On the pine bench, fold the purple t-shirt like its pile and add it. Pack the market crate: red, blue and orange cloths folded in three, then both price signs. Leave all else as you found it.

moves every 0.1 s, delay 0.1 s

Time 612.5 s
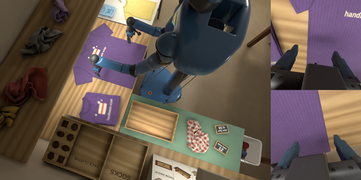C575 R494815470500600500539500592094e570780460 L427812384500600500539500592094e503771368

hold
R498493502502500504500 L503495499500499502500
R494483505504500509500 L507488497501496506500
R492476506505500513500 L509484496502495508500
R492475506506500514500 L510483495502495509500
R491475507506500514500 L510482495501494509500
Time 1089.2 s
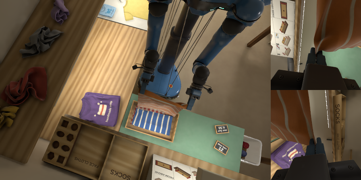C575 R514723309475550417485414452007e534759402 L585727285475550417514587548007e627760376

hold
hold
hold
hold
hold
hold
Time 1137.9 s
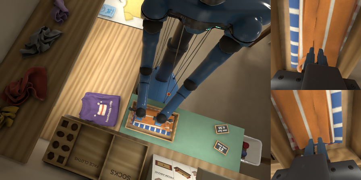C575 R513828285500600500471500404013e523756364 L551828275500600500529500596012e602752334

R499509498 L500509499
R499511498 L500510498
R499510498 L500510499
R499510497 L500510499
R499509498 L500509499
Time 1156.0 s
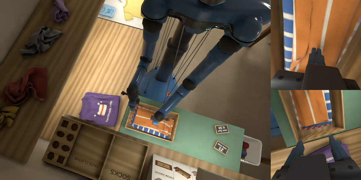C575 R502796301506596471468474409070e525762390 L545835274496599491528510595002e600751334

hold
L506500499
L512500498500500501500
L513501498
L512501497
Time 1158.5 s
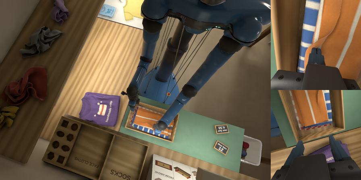C575 R502796301506596471468474409070e525762390 L548839257491599487528515595002e595740319

L487499498498500504500
L488499501498500503500
L489499502499500503500
L489500503
L489500503500500502500
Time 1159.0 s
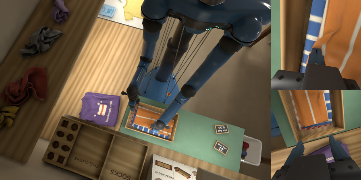C575 R502796301506596471468474409070e525762390 L541839257486598485527518595002e592738318

L488499503499500503500
L488500504
L488500504500500502500
L488499504500500503500
L489499504
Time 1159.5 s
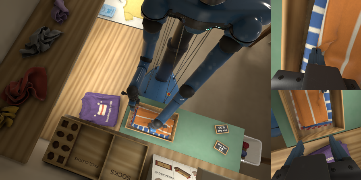C575 R502796301506596471468474409070e525762390 L535839259481597484526520594002e588735317

L493500503500500501500
hold
hold
hold
hold
R501499500500500500496 L498500492494499503500
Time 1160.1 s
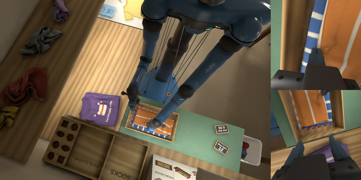C575 R502796301506596471468474409070e525762390 L533839259481597484526521594002e586733316

R502500500501499500490 L495499485489498505500
R502501500 L498494490492498503500
R501502499500500500485 L502486495496499500500
R501503499 L505483498
R502504498500500500492 L507481499499500499500
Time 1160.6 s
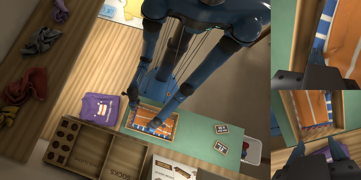C575 R502797300506596472469475408055e525762389 L532835255478594473523532592002e593743324

R503506497501500501500 L509482500500500499500
R503507495502500501495 L511485501501500498500
R504508494502500501500 L514487502501500498500
R505509493501500501494 L516489503501500498500
R507510493501500501500 L518489505
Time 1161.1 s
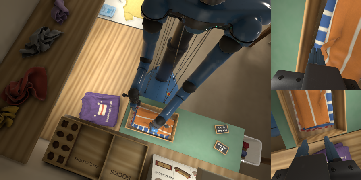C575 R504801298504597474469477408039e525762387 L538826255480594473523531592002e601750330

R508511492501500501495 L519489505501500499500
R508511492502500501500 L519490506501501498500
R508511492502500501495 L519490506501501498500
R508511492 L519490506501500498500
R508511492501500501495 L518490505501500498500
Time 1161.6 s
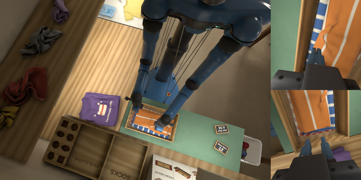C575 R508807293503597477470479407029e525762384 L549820258482595475525529592002e608755336

R509511493502500501500 L518490505500500498500
R510511494502499500496 L518490506500500498500
R510511493501499500500 L517490506500500498500
R510511493501500501496 L518491506500500498500
R511511494502500501500 L518491507500500498500
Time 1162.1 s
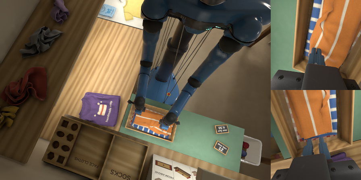C575 R513814289502598480471481406016e525761380 L559815262486596475526528593002e614758342

R511511493502500501495 L518491507500500498500
R512511492 L518491507500500498500
R512512493501500500500 L517491507500500498500
R512512494502500500500 L517491507500500498500
R512511494502500501496 L517491506500500498500
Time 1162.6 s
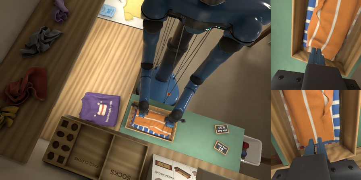C575 R520821285501599483471484406011e526760374 L568809266489596475527527592002e619760347

R513512493 L517492506500500498500
R513512493501500500500 L516492506500500498500
R513512494502500500500 L516492505
R512512494502500501500 L515492504500500499500
R513512493502500501500 L513492505
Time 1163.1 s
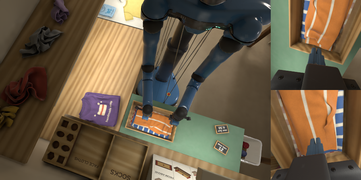C575 R527827282499599487471487405003e528758368 L578805268492596475528526592002e622761352

R513512494502500501500 L513492505
R514512494502500501500 L513492504
R513512494 L512493503
R508507497501500501500 L507496502
hold
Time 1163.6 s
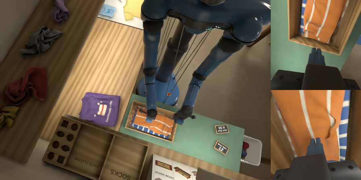C575 R534834278497599490471490405003e531755361 L584801271492597475528526592002e625762354

R500500500
hold
hold
R501505498500500499500
R502511495501500499500 L501500500
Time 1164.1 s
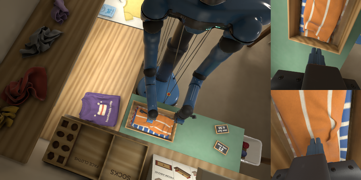C575 R534835278497600491471490405003e531755360 L584801271492597475528526592002e625762354

R501511493
R500508492501500499500
R498505492
R496502492501500500500
R495500491
